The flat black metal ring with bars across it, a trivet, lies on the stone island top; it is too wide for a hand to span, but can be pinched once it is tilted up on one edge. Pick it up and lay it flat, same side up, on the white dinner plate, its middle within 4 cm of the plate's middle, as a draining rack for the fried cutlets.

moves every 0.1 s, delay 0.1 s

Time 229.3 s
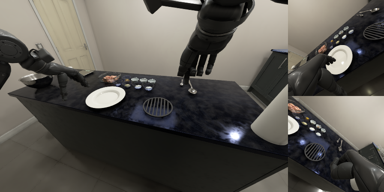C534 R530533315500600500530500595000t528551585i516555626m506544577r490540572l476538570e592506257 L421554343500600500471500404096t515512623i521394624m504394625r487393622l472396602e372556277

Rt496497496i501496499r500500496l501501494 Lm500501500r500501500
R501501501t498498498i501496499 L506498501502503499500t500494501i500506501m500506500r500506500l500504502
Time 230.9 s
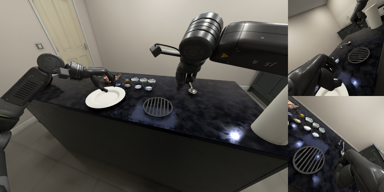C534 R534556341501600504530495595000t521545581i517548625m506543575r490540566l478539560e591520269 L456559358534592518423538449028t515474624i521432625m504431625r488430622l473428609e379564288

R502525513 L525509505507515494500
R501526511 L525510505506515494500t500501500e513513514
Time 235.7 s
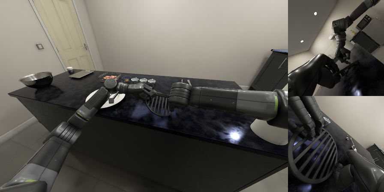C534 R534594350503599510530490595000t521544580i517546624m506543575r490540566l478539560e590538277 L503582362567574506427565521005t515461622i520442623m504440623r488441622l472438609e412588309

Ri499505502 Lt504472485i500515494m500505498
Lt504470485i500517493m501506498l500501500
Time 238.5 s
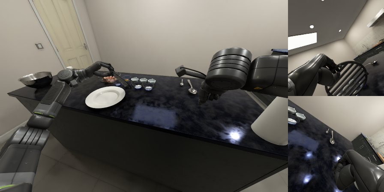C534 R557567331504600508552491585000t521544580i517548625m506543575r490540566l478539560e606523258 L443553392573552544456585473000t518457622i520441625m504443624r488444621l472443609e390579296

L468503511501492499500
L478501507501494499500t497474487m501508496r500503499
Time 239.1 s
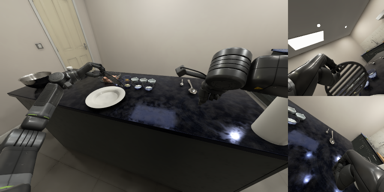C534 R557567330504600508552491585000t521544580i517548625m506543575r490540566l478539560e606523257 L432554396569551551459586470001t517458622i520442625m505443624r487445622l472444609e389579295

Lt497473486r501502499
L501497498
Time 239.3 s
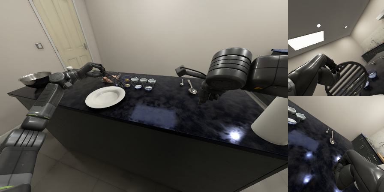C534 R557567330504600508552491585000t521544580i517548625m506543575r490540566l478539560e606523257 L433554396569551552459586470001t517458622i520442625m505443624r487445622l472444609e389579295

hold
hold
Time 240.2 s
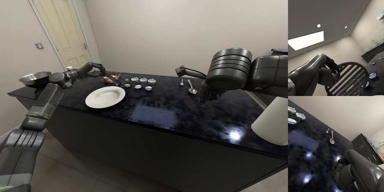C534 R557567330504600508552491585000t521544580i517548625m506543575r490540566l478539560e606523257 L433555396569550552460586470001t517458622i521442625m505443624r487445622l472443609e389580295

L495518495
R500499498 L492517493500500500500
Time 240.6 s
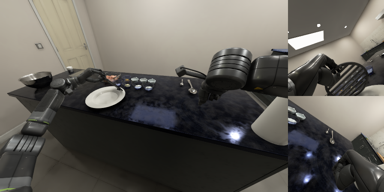C534 R557567330504600508552491585000t521544580i517548625m506543575r490540566l478539560e606523257 L430562394569551552459586470001t516458622i522442625m505443624r487444622l472443609e388583292

L485513486493500509500e484486487
L486515487490500513500t497479490i498518491m500506497r500503499l501501500
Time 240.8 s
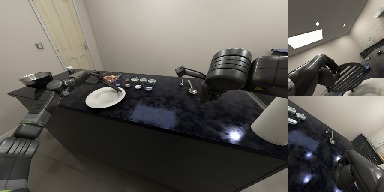C534 R557567330504600508552491585000t521544580i517548625m506543575r490540566l478539560e606523258 L425567391565558549453581466001t515460623i522445624m505444624r487443623l472443609e383580288

L487517489490500513500t499491496i499505498m500502499r500501499
L488518490491500511500t502498499i501497501m500499501r500501500l500499500
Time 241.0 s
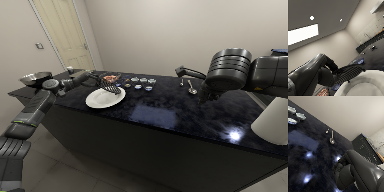C534 R557567331504600508552491585000t521544580i517548625m506543575r490540566l478539560e606523258 L422571389559568544446574460002t513463623i518446623m505444623r487443623l473444609e381577286

L490518491493500509500t503497499i503496502m500497501r500499500
L491518492495500508500m500498501
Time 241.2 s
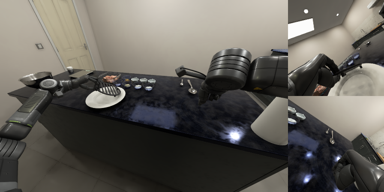C534 R557567331504600508552491585000t521544580i517548625m506543575r490540566l478539560e606523258 L419576387554574540441568456007t515465624i521444624m505443624r487442623l472443609e379576285

L494518493496500506500t501496499i501498501m500498500l500498500
L495518494496500505500t501497499i501496500m500498500r501498500l500496500
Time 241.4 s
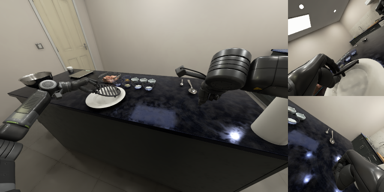C534 R557567331504600508552491585000t521544580i517548625m506543575r490540566l478539560e606523258 L417580385551577538438564454011t515467624i521442625m505440625r487442623l472442609e378575283

L497515495496500504500t500504499i500489500m500491500r500492499l500490500
L498513496497500504500t500499498i500494499m500496500r501493499l500494500
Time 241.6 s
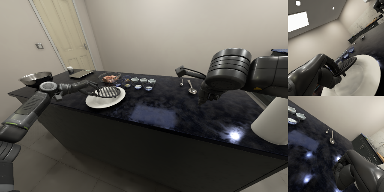C534 R557567331504600508552491585000t521544580i517548625m506543575r490540566l478539560e606523258 L416584385549579536436561452018t515470625i522438625m505437625r487439623l472438609e378575283

L500510498498500503500t500504499i499491500m499491500r501488499l500491500
L500507498t500506499i499494500m499493500r501490498l500491500
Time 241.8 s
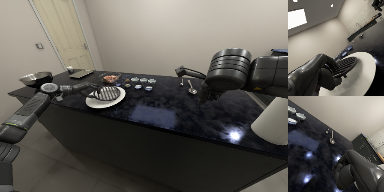C534 R557567331504600508552491585000t521544580i517548625m506543575r490540566l478539560e606523258 L416587384547581535435559452025t515473624i522433625m505433625r488433622l472433609e378576282

L501504498499500501500t500507500m499494501r500492499
Lt500505500m500499501r499498500
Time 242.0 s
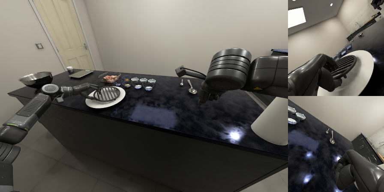C534 R557567331504600508552491585000t521544580i517548625m506543575r490540566l478539560e606523258 L416588384546582535435558451037t515480624i521428625m504428625r488426621l472427609e378576282

Lr499501501
Lt501498500r500502501
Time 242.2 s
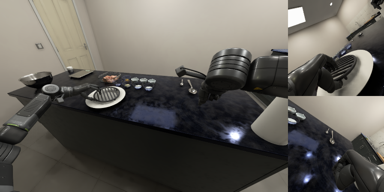C534 R557567330504600508552491585000t521544580i517548625m506543575r490540566l478539560e606523258 L416588384546582535435558451040t515483624i521428625m504428626r487426621l472426609e378576282

Lt501496500
Lt501495500r500501500
L500497498t501497500i500498501m500497500r500498500l500497500
L498495497t501497500
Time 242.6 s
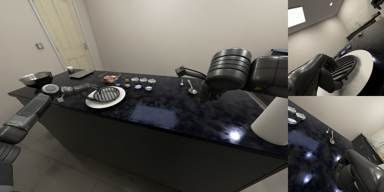C534 R557567331504600508552491585000t521544580i517548625m506543575r490540566l478539560e606523258 L416588384546582535435558451040t515483624i521428625m504428626r488427622l472425609e378576282

L497493495t500498499i500496500m500496499r500496500l500496500
L495493494t500499500i500497500m500496500r500496500l500497500
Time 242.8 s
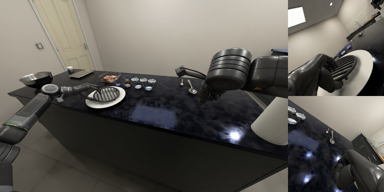C534 R557567331504600508552491585000t521544580i517548625m506543575r490540566l478539560e606523258 L415588384546582535435558451042t515483624i521426626m504426626r488425622l472423609e377575282

L494494494m500498500r500498500
L493494493t500502500i500496500m500496500r500496500l500496500
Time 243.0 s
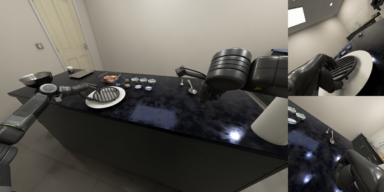C534 R557567330504600508552491585000t521544580i517548625m506543575r490540566l478539560e606523258 L414587383546582535435558451046t515485624i521424626m504423625r488423622l472421609e376574281

L493495492t500501500i500498500m500498500r500498500l501498500
L491493491t500506500i500494500m500494500r500494500l501496500
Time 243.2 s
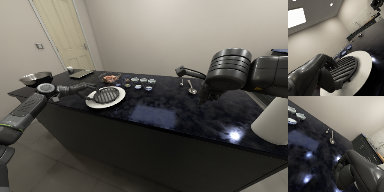C534 R557567331504600508552491585000t521544580i517548625m506543575r490540566l478539560e606523258 L412586381546582535435558451047t515484624i521422626m504422625r488421622l472419609e375573279

L489488490t500502500i500499500m500499500r500499500l500499500
L487480489499500502500t500507500i500494500m500494500r500494500l500494500
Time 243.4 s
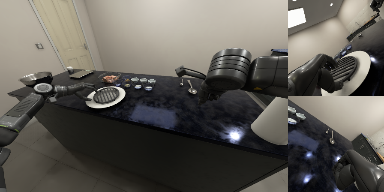C534 R557567331504600508552491585000t521544580i517548625m506543575r490540566l478539560e606523258 L410584380546582535435558451052t515487624i521419626m504419625r488419622l473417609e374572278

L486472488498500503500t500502500i500499500m500499500r500499500l500498500
L486464487497500504500t500507500i500493500m500493500r500493500l500494499
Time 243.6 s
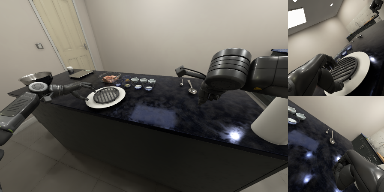C534 R557567331504600508552491585000t521544580i517548625m506543575r490540566l478539560e606523258 L407580377545583534434556450057t515489624i521417626m504417625r488417622l472414609e373568277

L486461488496500505500t500502500i500498500m500498500r500498500l500499500
L488462490496500506500t500507500i500493500m500493500r500493500l501497500
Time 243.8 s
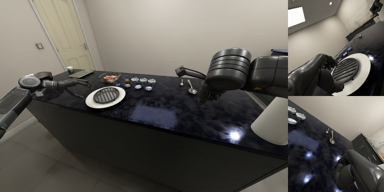C534 R557567331504600508552491585000t521544580i517548625m506543575r490540566l478539560e606523258 L405574376543584532433554449060t515491624i521416626m504416625r488415622l472413609e373567277

L491466491496500506500t500502500i500498500m500498500r500498500l500498500
L495474494496500505500t500507500i500493500m500493500r500493500l500494498
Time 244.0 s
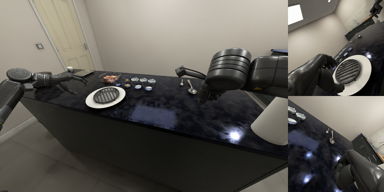C534 R557567331504600508552491585000t521544580i517548625m506543575r490540566l478539560e606523258 L401564373538588529430548447068t515495624i521412626m504412625r488411622l473410609e375565281

L498482496l500494498
L500490498
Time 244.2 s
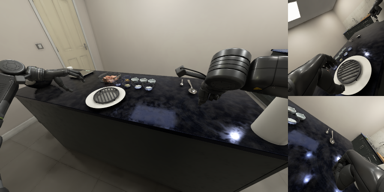C534 R557567331504600508552491585000t521544580i517548625m506543575r490540566l478539560e606523258 L400560372536590527429545446074t515497625i521409626m504409625r487408622l472407608e376564283

Lt500502500
hold
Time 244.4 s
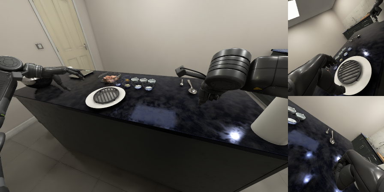C534 R557567331504600508552491585000t521544580i517548625m506543575r490540566l478539560e606523258 L399558372536590527428544446078t515500624i521406626m504406625r487406622l473405607e376564283

hold
hold
hold
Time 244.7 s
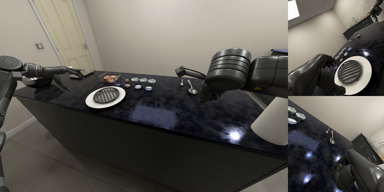C534 R557567331504600508552491585000t521544580i517548625m506543575r490540566l478539560e606523258 L399558372536590527428544446079t515501624i521406626m504406625r487406622l473405607e376564283

L501499499
L501500499
hold
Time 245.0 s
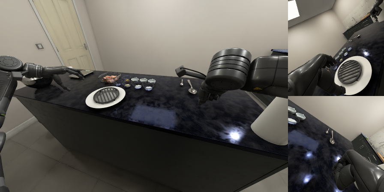C534 R557567331504600508552491585000t521544580i517548625m506543575r490540566l478539560e606523258 L400559372536590527428544446079t515501624i521406626m504406625r487406622l473405607e376564283

hold
hold
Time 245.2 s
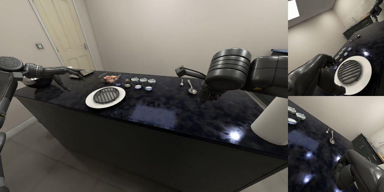C534 R557567331504600508552491585000t521544580i517548625m506543575r490540566l478539560e606523258 L400559372536590527428544446079t515501624i521406626m504406625r487406622l473405607e376564283

hold
hold
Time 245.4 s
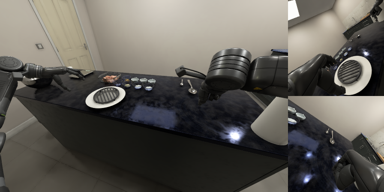C534 R557567331504600508552491585000t521544580i517548625m506543575r490540566l478539560e606523258 L400559372536590527428544446079t515501624i521406626m504406625r487406622l473405607e376564283

hold
hold
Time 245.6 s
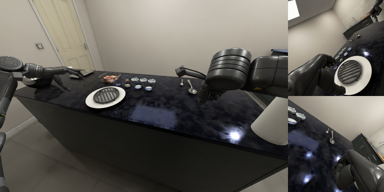C534 R557567331504600508552491585000t521544580i517548625m506543575r490540566l478539560e606523258 L400559372536590527428544446079t515501624i521406626m504406625r487406622l473405607e376564283

hold
hold
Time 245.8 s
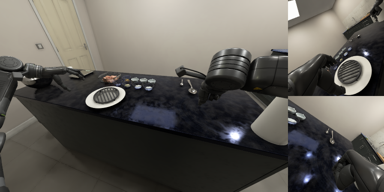C534 R557567331504600508552491585000t521544580i517548625m506543575r490540566l478539560e606523258 L400559372536590527428544446079t515501624i521406626m504406625r487406622l473405607e376564283

done
